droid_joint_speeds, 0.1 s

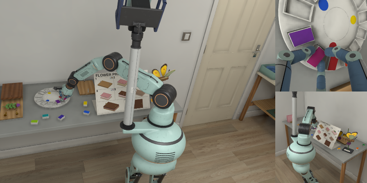R joints -57 65 65 -25 19 89, 418 632 40, 33 38 -87, 94 -25 25, 25, tips 0 -22 147, 14 8 145, -20 12 147. Torso joints 309. Base. Camera -1130 420 1113, 82 -19 -54, -15 -98 12

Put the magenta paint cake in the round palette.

[0.00, 0.00, 0.00, 0.00, 0.00, 0.00, 0.93, 0.000, 0.000, 0.000, 0.000, 0.000, 0.000, 0.000, 0.000, 0.000, 0.000, 0.000, 0.000, 0.00]
